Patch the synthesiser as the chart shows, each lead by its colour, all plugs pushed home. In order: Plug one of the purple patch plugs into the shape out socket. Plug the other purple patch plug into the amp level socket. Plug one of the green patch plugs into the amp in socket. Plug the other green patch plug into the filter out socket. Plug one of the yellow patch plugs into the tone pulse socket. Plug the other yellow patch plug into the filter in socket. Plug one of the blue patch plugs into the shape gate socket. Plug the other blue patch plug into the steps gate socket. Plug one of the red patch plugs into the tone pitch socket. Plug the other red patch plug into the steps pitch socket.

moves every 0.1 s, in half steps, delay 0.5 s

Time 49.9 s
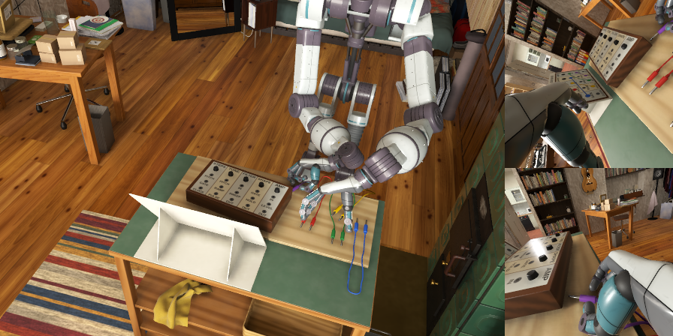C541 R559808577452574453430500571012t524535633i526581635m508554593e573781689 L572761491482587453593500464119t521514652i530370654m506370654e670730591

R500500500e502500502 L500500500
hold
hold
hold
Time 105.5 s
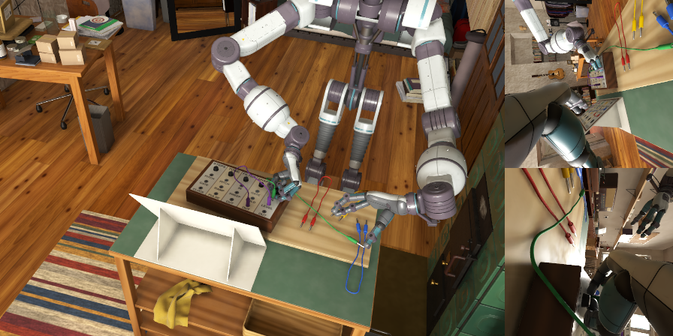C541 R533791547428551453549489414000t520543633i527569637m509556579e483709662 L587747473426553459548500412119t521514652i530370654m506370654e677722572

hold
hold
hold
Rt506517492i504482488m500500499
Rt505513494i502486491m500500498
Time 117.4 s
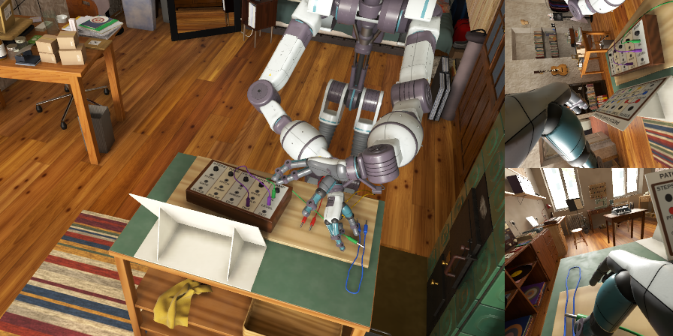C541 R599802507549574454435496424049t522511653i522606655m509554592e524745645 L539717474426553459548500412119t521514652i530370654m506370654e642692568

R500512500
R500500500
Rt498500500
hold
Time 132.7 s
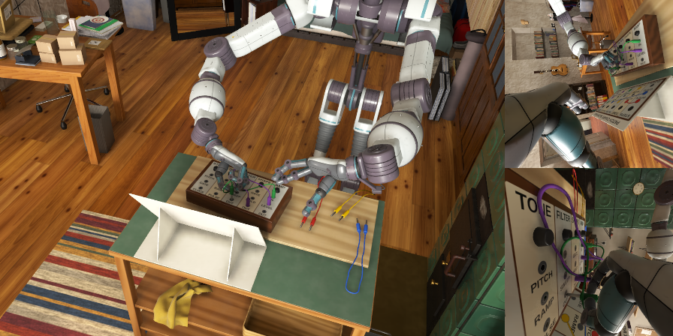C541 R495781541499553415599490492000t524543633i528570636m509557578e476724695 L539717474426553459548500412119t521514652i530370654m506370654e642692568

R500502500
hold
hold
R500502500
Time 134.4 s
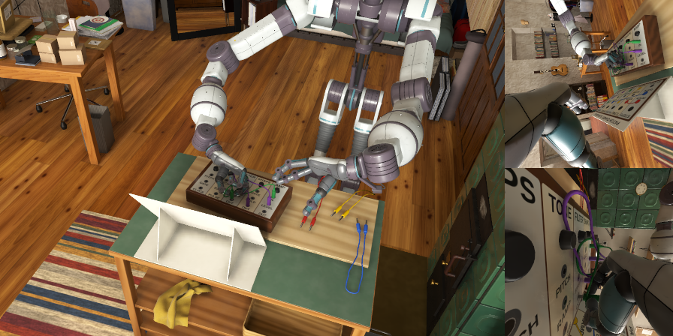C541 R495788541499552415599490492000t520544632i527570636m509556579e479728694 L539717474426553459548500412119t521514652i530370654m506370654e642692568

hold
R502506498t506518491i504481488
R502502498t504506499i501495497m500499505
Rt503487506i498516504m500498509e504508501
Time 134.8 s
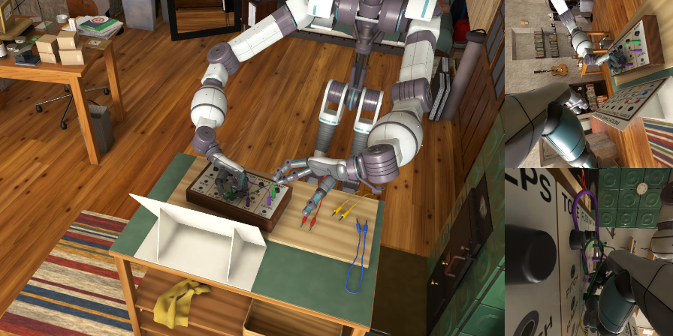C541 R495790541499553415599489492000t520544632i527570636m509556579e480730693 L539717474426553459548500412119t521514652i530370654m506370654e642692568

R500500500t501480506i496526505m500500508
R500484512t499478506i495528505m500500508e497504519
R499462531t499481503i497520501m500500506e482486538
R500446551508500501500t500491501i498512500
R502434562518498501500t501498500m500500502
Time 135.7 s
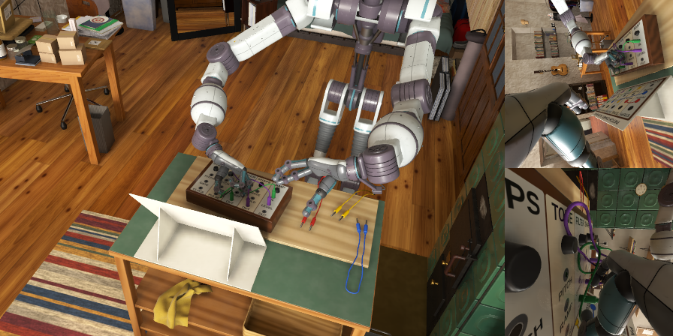C541 R495787544499553415599490492035t521521640i523599641m509554591e478730698 L539717473426553459548500412119t521514652i530370654m506370654e642692568

R504466550549498504500i500498500
R503472540539498504500
R502488524525498502500
R501496508
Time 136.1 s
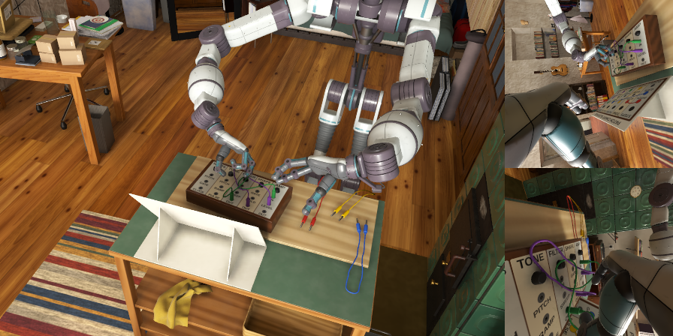C541 R496775558498570429599494491037t522519640i523600641m509554593e469713705 L539716474426553459548500412119t521514652i530370654m506370654e642692568

hold
R500500498502500500500
hold
hold
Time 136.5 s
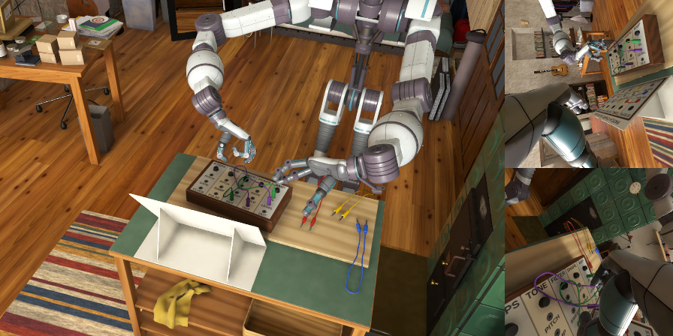C541 R497769569497589455600499492035t523520640i523597641m509554593e466700701 L539716474426553459548500412119t521514652i530370654m506370654e642692568

Li499500500m500508500
Li496500500m500539493
Li493500499m501567467
Li493500499m502560446
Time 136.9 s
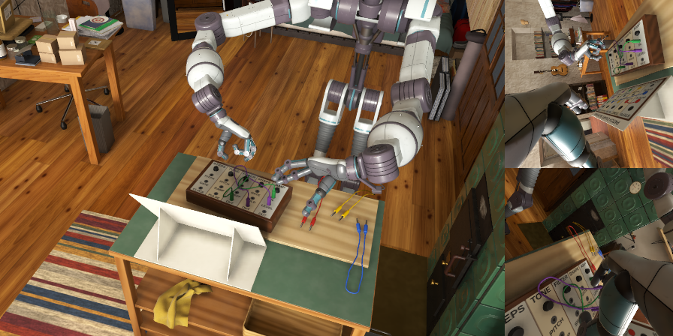C541 R498768571497591459600500492035t523520640i523596641m509554593e466699700 L539717474426553459548500412119t521514652i530370654m506370654e642692568

Li497500500m499533454
Li497498499m501510473
Li499500500m501502489
Li499500500
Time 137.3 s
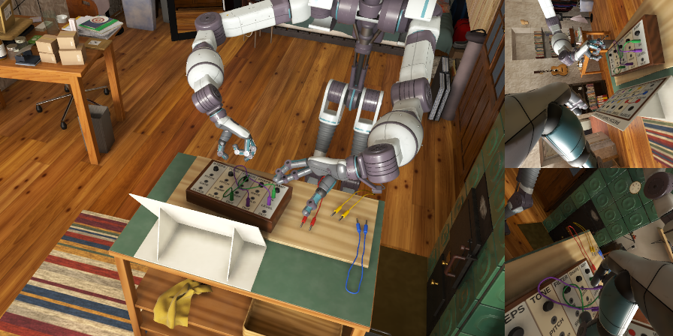C541 R498768571497591459600500492035t523520640i523596641m509554593e466699700 L539716474426553459548500412116t521514652i528371654m506385654e642692568

hold
hold
R478498500500502500500 L508484511502496498500t500498501i500502501
R455494499500504500500 L516468526503490495500t500495501i500505501
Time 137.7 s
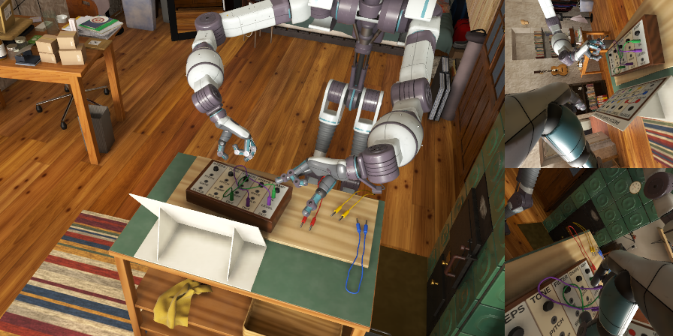C541 R498768571497591460600500492035t523520640i523596641m509554593e466699700 L539717474426553459548500412086t521514652i523371653m508446599e642692568

R437490500498506500500 L524472534505480491500t500492501i499508501
R429488502498510500500e494490513 L523486539508470488500t500490501i499509501
R415488502496512501500e494486513 L521494539514460487500t500489501i500509501
R397486501496516501500e494488513 L522500545518452485500i500510500
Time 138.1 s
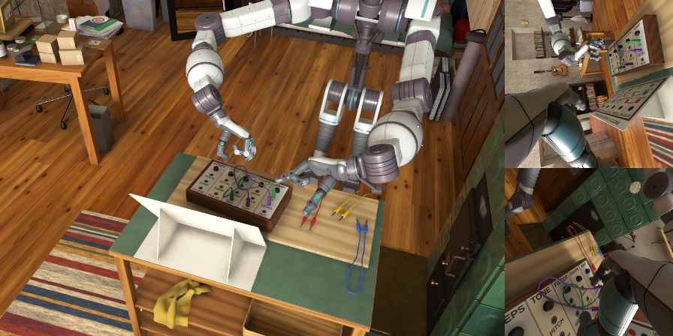C541 R498768571497591460600500492035t523520640i523596641m509554593e466699700 L539717474426553459548500412086t521514652i522370653m508446593e642692568

R382484500496518501500e496490511 L526500548520448485500t500496499i500510500
R377488503496520501500e497494507 L529510550524446486500t500498498i500504500
R378486500496520503500e498494502 L528510546526444487500t500495499i500504500
R378484500496520503500e499494496 L526508546527444491500t500492500i500504500
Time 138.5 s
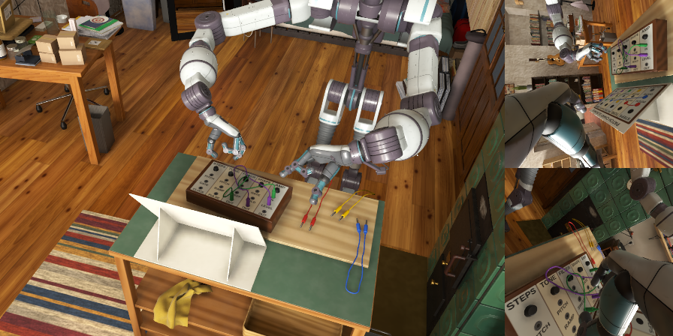C541 R486766571495591459599500488035t523520640i523596641m509554593e465698702 L544712480436559451560499420074t522507653i521379654m508446593e655707568

R378490500496520503500e502496488 L528516546529444493500t500495500i501508500m500500499
R376490499494520503500e503498481 L528518544530444495500t499500500i500501500
R380488498495520505500e504496475 L527514542530442497500t500499500i500499500
R387496501497520505500e507498468 L528524544531442501500t500498500
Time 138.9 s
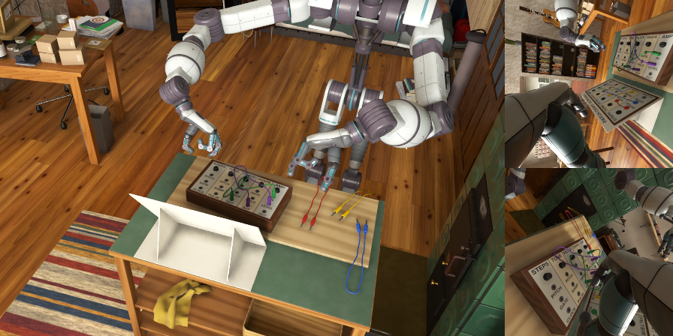C541 R462764572490590457597499475035t523520640i523596641m509554593e464696704 L551713489465573441586499449059t522498654i521391655m508446593e668716569

R398498499497518505500e508500464 L528520544529444503500
R415500498497514505500e508500462 L530520544528444508500
R435506499499512504500 L530526544528442509500
R455512499 L530528544528442511500
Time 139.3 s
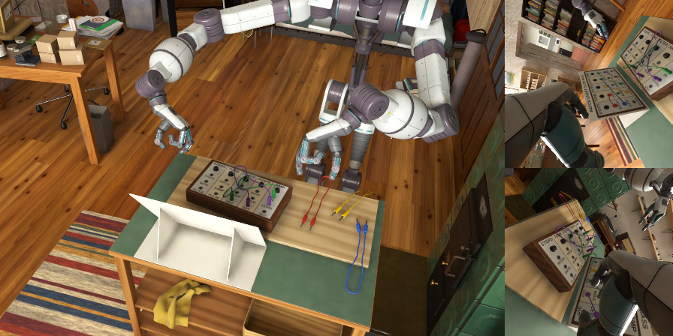C541 R435760572483588456592499462035t523520640i523596641m509554593e465696701 L558716499493585449599500488050t522491653i522397655m508446593e673718570

R475510498 L530524544525444514500
R490506500500502502500 L530530544523444516500
L530534546521444519500
L528534546519444519500
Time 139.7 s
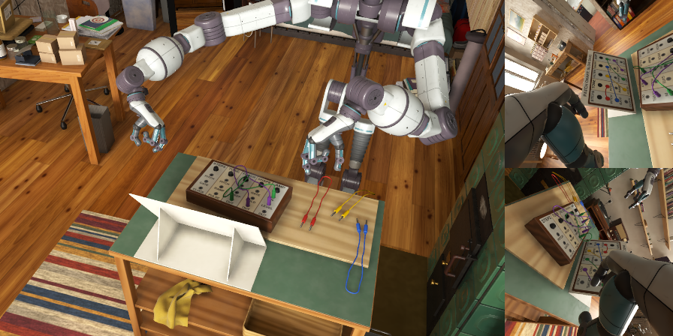C541 R413760573477587457587499451035t523520640i523596641m509554593e466696693 L565720509509595469595501530050t522490653i522395655m508446592e674724573

L528536546516444522500
L528540546514444524500
L528544546512444524500
L528546546508444525500
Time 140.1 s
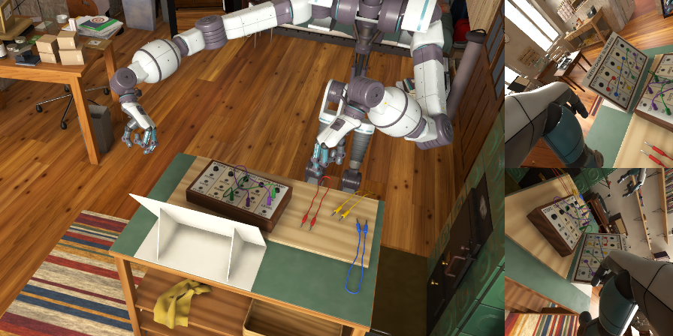C541 R406762573475587457586500448035t523520640i523596641m509554593e468696688 L572727519507599491574501567049t522490653i522394655m508446592e676734579

L528550546504444526500
R500500500 L526554546503442528500
L526558546500442526500
L524562547496444527500
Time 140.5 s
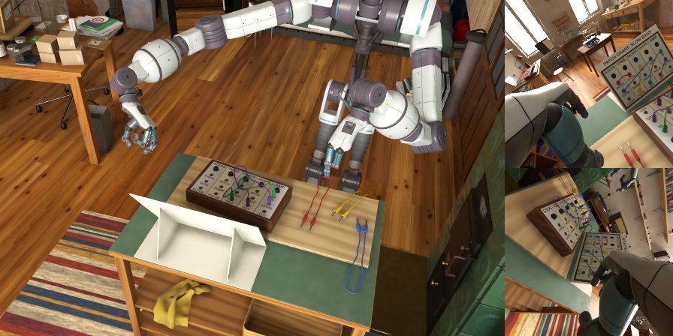C541 R406762573474587458585500448035t523520640i523596641m509554593e468696688 L578734529490599503541501591049t522490653i522394655m508446592e678748589

L524570547492444526500
L524580547490444524500
L522590547488444522500e522552616
L520604545483444521500e536538603
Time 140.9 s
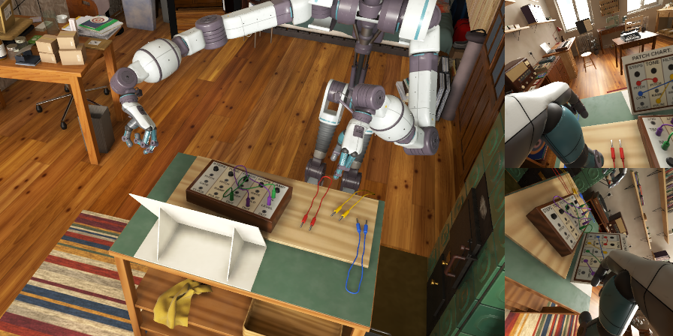C541 R406762573474587458585500448035t523520640i523596641m509554593e468696688 L583744538469595499499500600049t522490653i522394655m508446592e680765606

L519618539483448519500e530532604
L514626532486460514500e524524591
L508618523490472510500e523514563
L504602511e522506537
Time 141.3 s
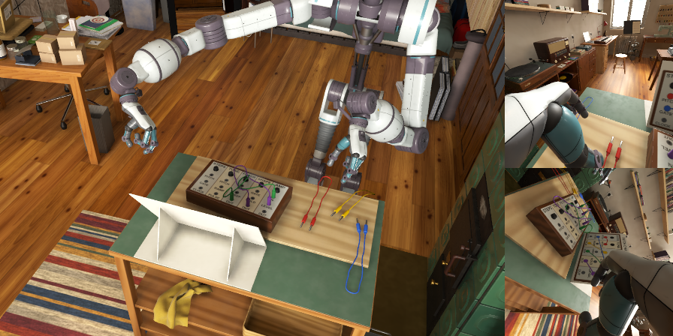C541 R406762573474587458585500448035t523520640i523596641m509554593e468696688 L588758547454587480459500591049t522490653i522394655m508446592e682780630

L501582506e516502524
L500556502e509500515
L500536500e503500508
Le501500504
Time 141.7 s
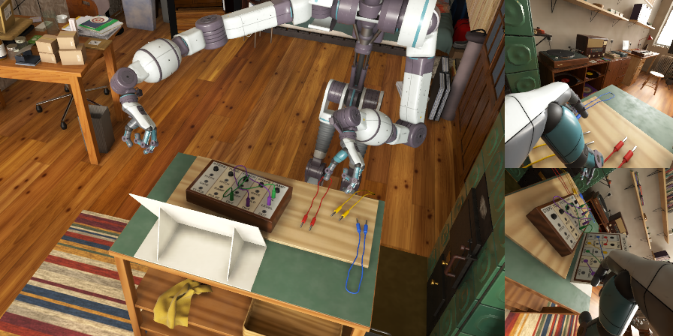C541 R407762573474587458585500448035t523520640i523596641m509554593e468696688 L593780554455576454429500570049t522490653i522394655m508446592e689787652

hold
hold
R500502500 L500502502
hold
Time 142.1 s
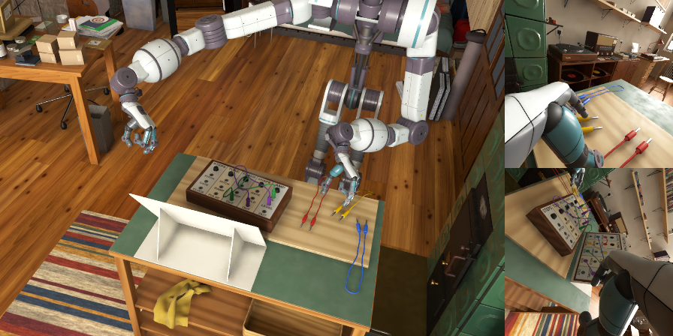C541 R406761573474587457585500448035t523520640i523596641m509554593e468696688 L593797555456574449425500566049t522490653i522394655m508446592e692787658

hold
hold
L502500500
hold
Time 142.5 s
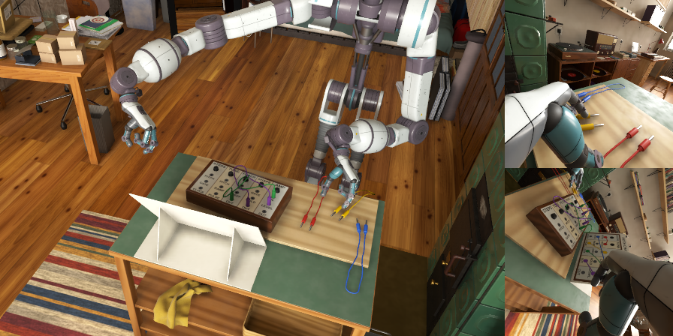C541 R406762573474587457585500448035t523520640i523596641m509554593e468696688 L593799555456574450425500566049t522490653i522394655m508446592e693787658

hold
hold
L498502498500498502500
L497504496505498505500
L495506495507500507500
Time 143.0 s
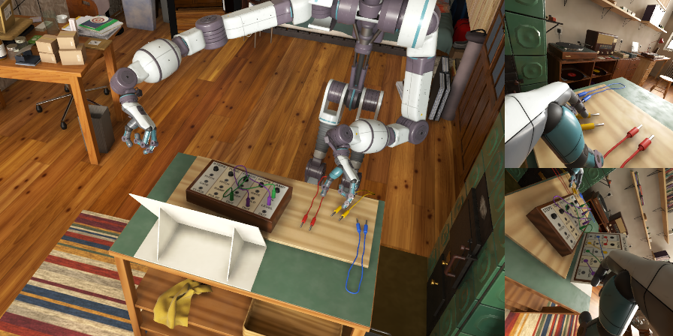C541 R406762573474587458585500448035t523520640i523596641m509554593e468696688 L594800556456574450425500566049t522490653i522394655m508446592e693787658

L495506495505500507500
L497508494505500507500
L499510496
L497510496
L498512498e503500495
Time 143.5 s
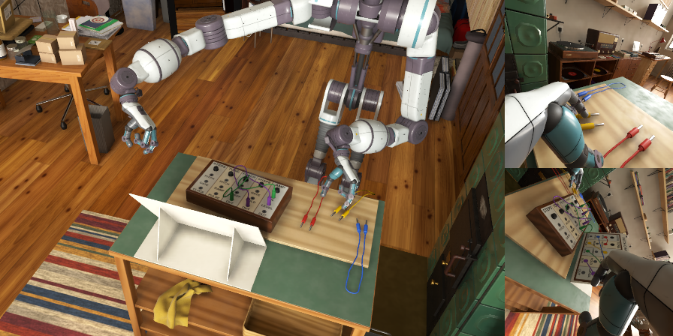C541 R406762573474587458585500448035t523520640i523596641m509554593e468696688 L593800555455574450424498565049t522490653i522394655m508446592e692788659

L500510498
L500512500
L500512500
L500500500
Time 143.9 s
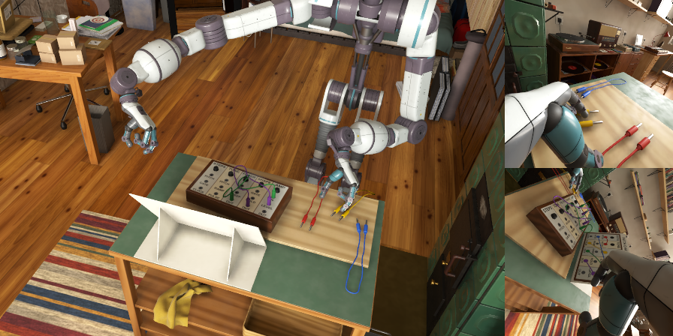C541 R406762573474587458585500448035t523520640i523596641m509554593e468696688 L593802554452574453425492565049t522490653i522394655m508446592e691788659

Li499500500
hold
hold
hold
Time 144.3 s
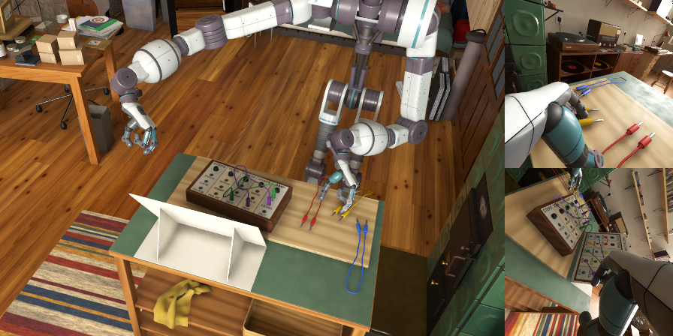C541 R406762573474587458585500448035t523520640i523596641m509554593e468696688 L592804554452574453424492565049t522490653i522395655m508446592e692788658

hold
L496498503
L491498508
L484498513e495500495
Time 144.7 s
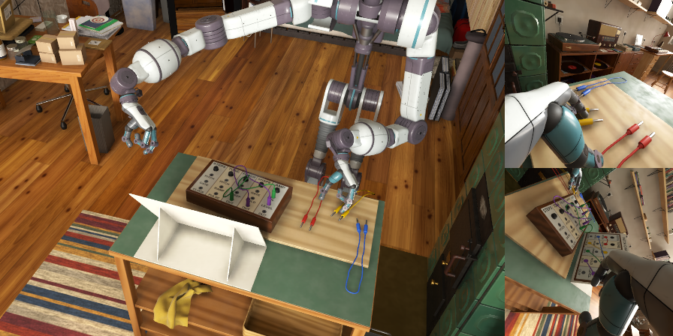C541 R406762573474587458585500448035t523520640i523596641m509554593e468696688 L592804554452574453424492565049t522490653i521395655m508446592e692788659

L480498515e499496484
L479498518e504494475
L477500520e497498484
L477504518e489502498
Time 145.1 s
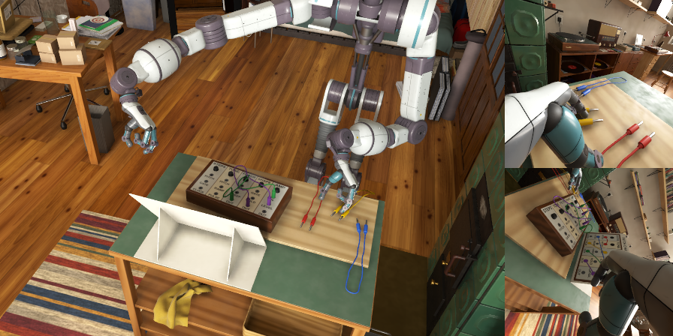C541 R406762573474587458585500448035t523520640i523596641m509554593e468696688 L592804554452574453425492565049t522490653i521395655m508446592e691788659

L480502515e487502504
L487498508
hold
hold
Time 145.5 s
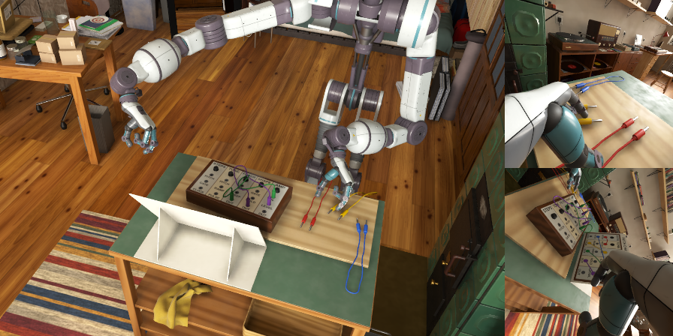C541 R406761573474587457585500448035t523520640i523596641m509554593e468696688 L588803557452574453424492565049t522490653i521395655m508446592e691787656

hold
hold
hold
hold
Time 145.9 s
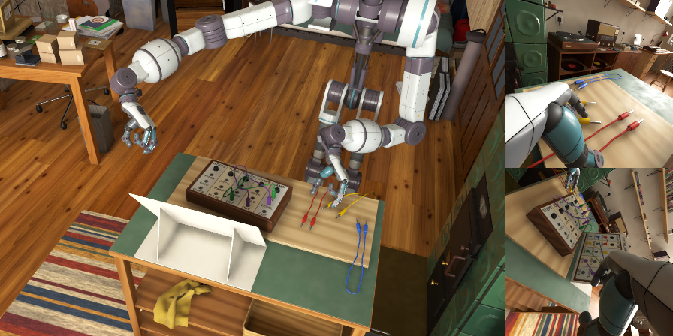C541 R406761573474587457585500448035t523520640i523596641m509554593e468696688 L584803561452574453424492565049t522490653i521395655m508446592e689788656

hold
hold
L504494499t500498499i500503497
L506490499t500495494i501507491
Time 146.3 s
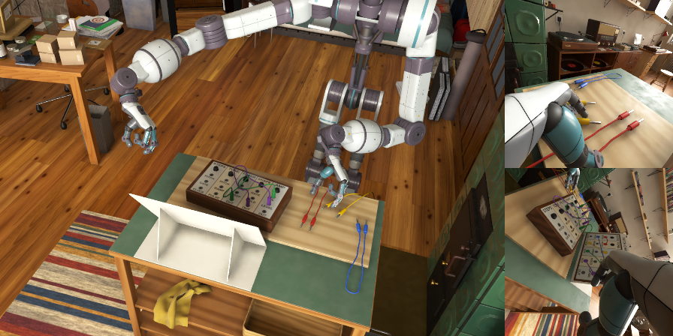C541 R406762573474587458585500448035t523520640i523596641m509554593e468696688 L584803561452574453425492565049t522490653i521395655m508446592e689788656

L510492498498500498500t501491486i502509486
L512496498497500496500t503490481i503509484
L514498498t502492486i502508490
L512500498500500498500t501492493i502509495
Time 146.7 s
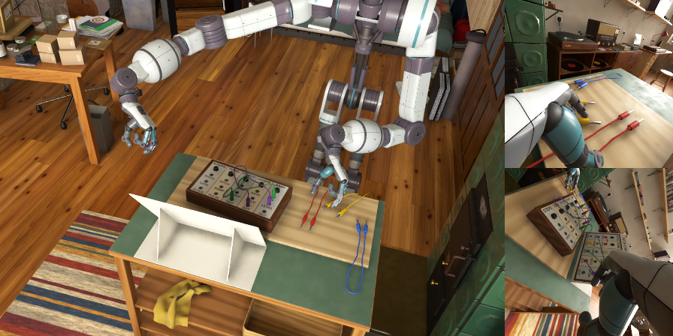C541 R406762573474587458585500448035t523520640i523596641m509554593e468696688 L584803561452574453425492565049t522490653i521395655m508446592e689788656

L512502500t500491498i501510499
L514502500498500498500t500491500i501505500
L514502498t500494500i501504500
L514504498498500498500t500499500i500502500
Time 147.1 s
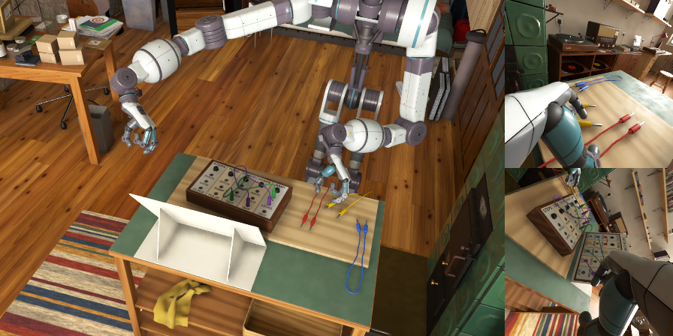C541 R406762573474587458585500448035t523520640i523596641m509554593e468696688 L586802560453574452424494565033t523479640i524406640m508446592e690787656

L514504498t500501500e515498495
L514506498500500498500t500499500
L512504498500500498500t500498499i500503499
L512504498498500498500t500499500i500501500
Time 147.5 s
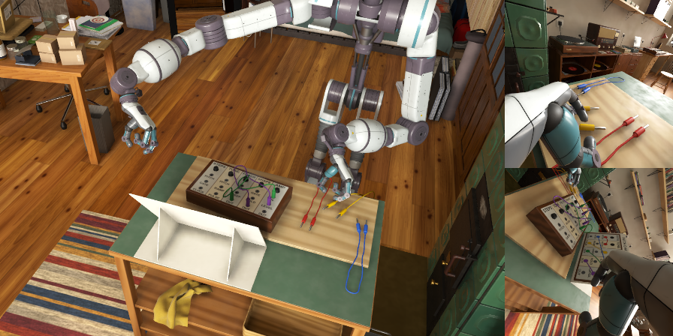C541 R406762573474587458585500448035t523520640i523596641m509554593e468696688 L589802560453574452424495565017t524469633i526417635m508446592e692787656

L512506498497500496500t500499500i500501500
L512506498497500496500i500499500m500500501
L508502499i500499500
hold
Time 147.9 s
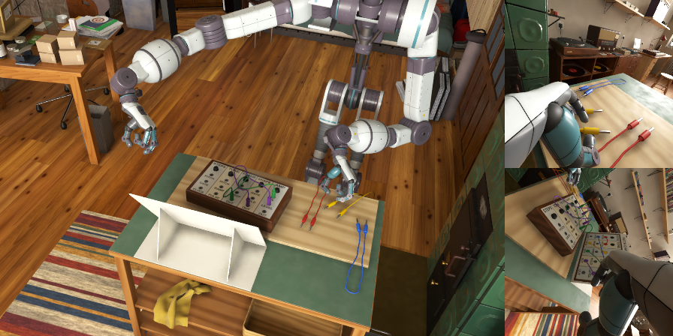C541 R406762573474587458585500448035t523520640i523596641m509554593e468696688 L592803559454574451424497565014t524467633i526419635m508446592e696787656

L500500500
hold
L500502500500502500500
L499504496500506500500
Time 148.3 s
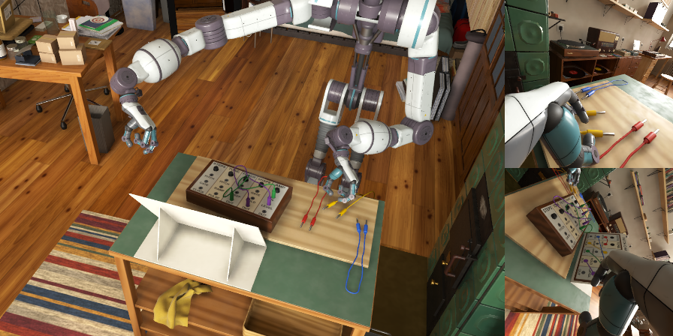C541 R406762573474587458585500448035t523520640i523596641m509554593e468696688 L595804559456574450424499566012t524465633i526420635m508446593e698787656

L497506494500510500500
L497506492500514500500
L497506492500514500500
L496506490500514500500
L497508492500514500500e523490482
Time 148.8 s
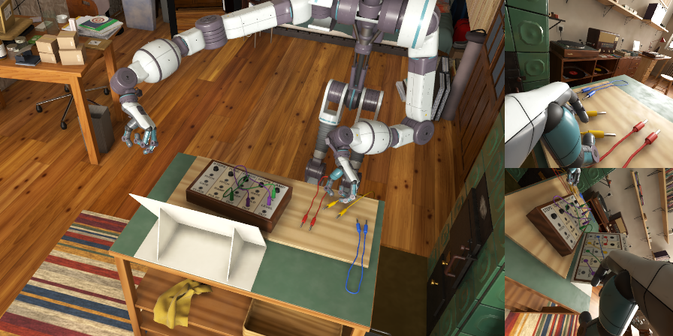C541 R406762573474587458585500448035t523520640i523596641m509554593e468696688 L595804559456574450425499566012t524465633i526419635m508446593e698787656

L497508492500512500500e525488482
L497508492500512500500
L497506492500510500500
L497508494500508500500
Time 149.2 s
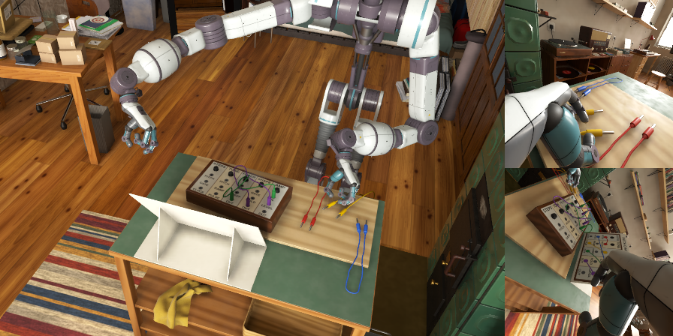C541 R406762573474587458585500448035t523520640i523596641m509554593e468696688 L594805557452574454431500572012t524465633i526419635m508446593e702785654

L495508495
L495508495500502500500
L495510497
L495510497
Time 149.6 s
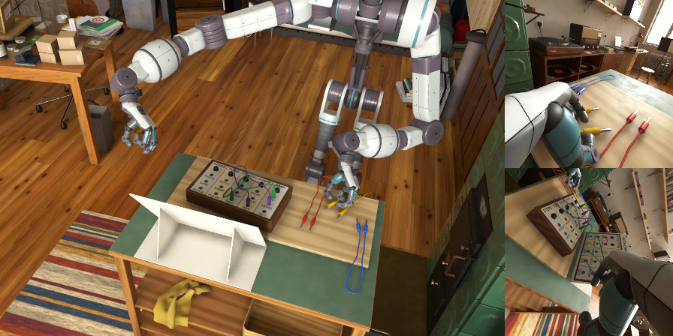C541 R406761573474587457585500448035t523520640i523596641m509554593e468696688 L593807556448574458438500578012t524465633i526419635m508446593e706783651

L497512496
L500500500
Lm501500500
hold
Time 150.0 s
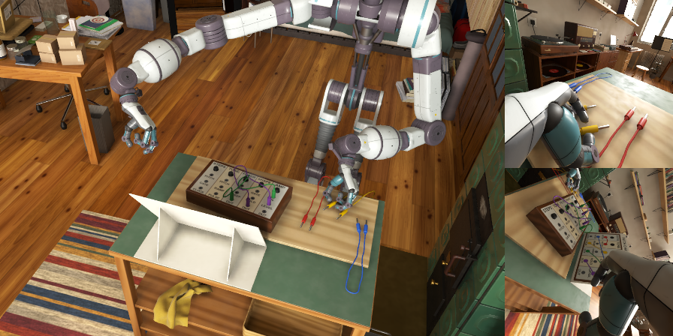C541 R406762573474587458585500448035t523520640i523596641m509554593e468696688 L592809555446575460441500580012t524465633i526419635m508446593e707783649

L500500498
hold
hold
hold
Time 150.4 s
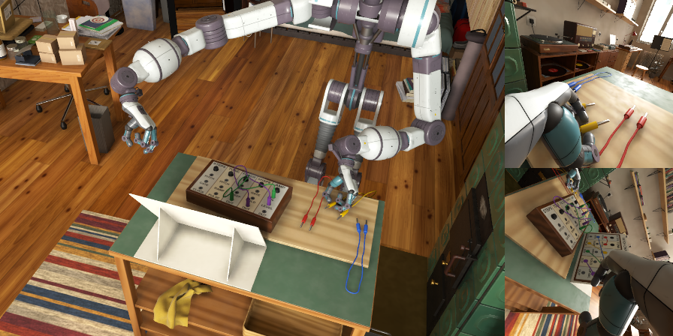C541 R407762573474587457585500448035t523520640i523596641m509554593e468696688 L592809555446575461441500581012t525464633i526419635m508446593e707783650

hold
Lt499500500m499499499
L500500498t499498500i500502500m499500500
Lt500495500i501505500
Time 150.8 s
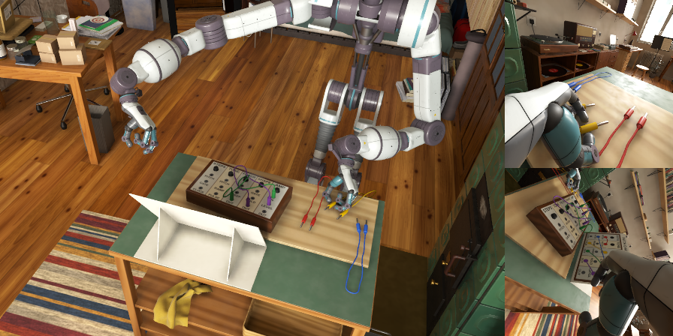C541 R406762573474587458585500448035t523520640i523596641m509554593e468696688 L592809555446575461441500581012t525465633i526419635m509446593e707783650

Li500505500
Lt500497500i500505500
Li501505500
Lt500498500i501505500
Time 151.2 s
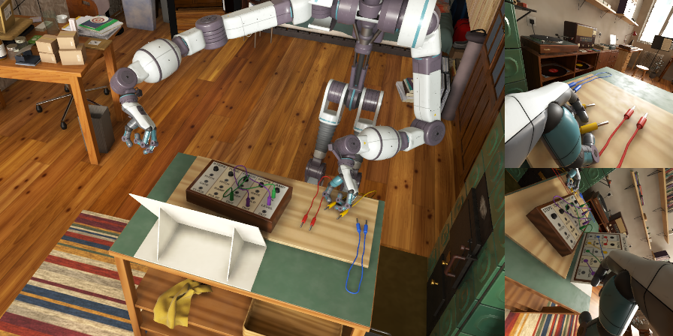C541 R406762573474587458585500448035t523520640i523596641m509554593e468696688 L592809555446575461441500581012t524465633i526419635m509445592e707783650

Lt500497500i501505500
Lt500496500i500505500
Lt500499499i500501499
Lt500496498i500504498m500500498
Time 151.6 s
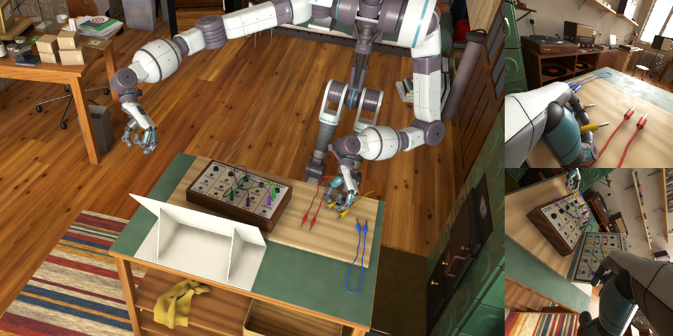C541 R406762573474587458585500448035t523520640i523596641m509554593e468696688 L592809555446575460441500581005t524460633i527425635m508446593e707783650

Lt500493497i501506497m501501496
Li501507497
Lm500500496
Lt501495498i501505498m500500496
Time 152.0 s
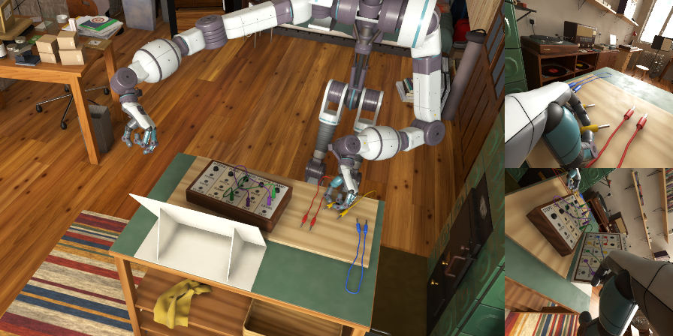C541 R406762573474587458585500448035t523520640i523596641m509554593e468696688 L592809555446575460441500581001t524459634i527429636m508446593e707783650

Lt501497499i501503499m500500496
Lm500500496
Lm500500496
Lm500499497
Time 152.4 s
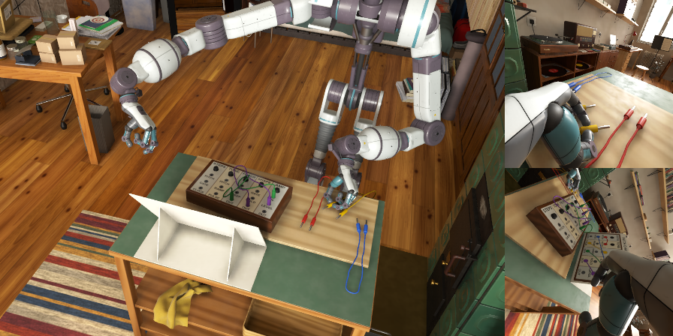C541 R406762573474587458585500448035t523520640i523596641m509554593e468696688 L592809555446575460441500581000t524458633i527430635m509447589e707783650

hold
hold
L498488500t500496499i500504498
L496472501t501493497i501507496
